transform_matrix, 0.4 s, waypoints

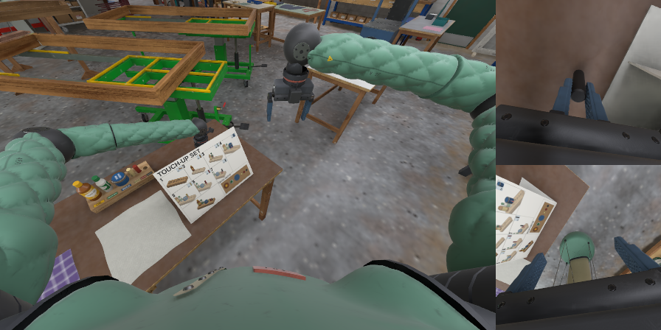R 621 -161 1289, 0 0 -100, 0 -100 0, 110. L 802 211 898, -1 0 -100, -72 -70 0, 21. Base. Head -3 52. Camera 142 -4 1639, 61 -3 -79, -5 -100 0
right matrix: 1.000 0.000 -0.002 0.621 0.000 -1.000 -0.001 -0.161 -0.002 0.001 -1.000 1.289; gripper: 0.110
left matrix: 0.698 -0.717 -0.005 0.802 -0.717 -0.698 0.004 0.211 -0.007 0.001 -1.000 0.898; gripper: 0.021
base: 0.000 0.000 0.000
head: -0.049 0.899

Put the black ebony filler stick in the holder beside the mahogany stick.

right matrix: 1.000 0.000 -0.002 0.621 0.000 -1.000 0.000 -0.162 -0.002 0.000 -1.000 1.289
left matrix: 0.698 -0.716 0.002 0.798 -0.716 -0.698 0.004 0.235 -0.001 -0.004 -1.000 0.925; gripper: 0.016
